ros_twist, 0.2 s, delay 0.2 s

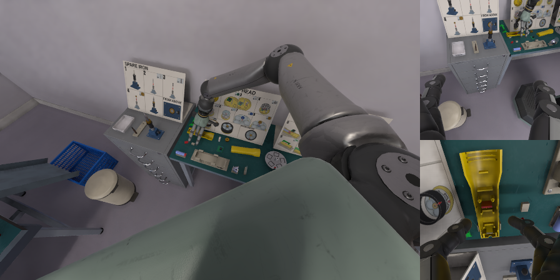R 610 -168 64, 11 17 -98, -74 67 4, 54, tips 0 -37 145, 23 103 129, 0 35 146, -23 103 129. L 482 484 401, 42 -70 -58, -86 -51 0, 126, tips 0 76 145, 23 -102 129, 0 -74 147, -23 -102 129. Base. Head -23 57. Camera 118 -25 748, 49 -21 -84, -39 -92 0

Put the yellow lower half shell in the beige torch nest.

right_twist: {linear: {x: 0.004, y: -0.001, z: -0.057}, angular: {x: 0.00, y: 0.00, z: 0.00}}
right_gripper: {position: 0.053}
right_thumb: {thumb_x: 0.000, thumb_y: 0.000, thumb_z: 0.000}
right_index: {index_x: 0.000, index_y: 0.000, index_z: 0.000}
right_middle: {middle_x: 0.000, middle_y: 0.000, middle_z: 0.000}
right_ring: {ring_x: 0.000, ring_y: 0.000, ring_z: 0.000}
left_twist: {linear: {x: 0.000, y: 0.000, z: 0.000}, angular: {x: 0.00, y: 0.00, z: 0.00}}
left_gripper: {position: 0.126}
left_thumb: {thumb_x: 0.000, thumb_y: 0.000, thumb_z: 0.000}
left_index: {index_x: 0.000, index_y: 0.000, index_z: 0.000}
left_middle: {middle_x: 0.000, middle_y: 0.000, middle_z: 0.000}
left_ring: {ring_x: 0.000, ring_y: 0.000, ring_z: 0.000}
cmd_vel: {linear: {x: 0.000, y: 0.000}, angular: {z: 0.00}}
head: {pan: 0.00, tilt: 0.00}
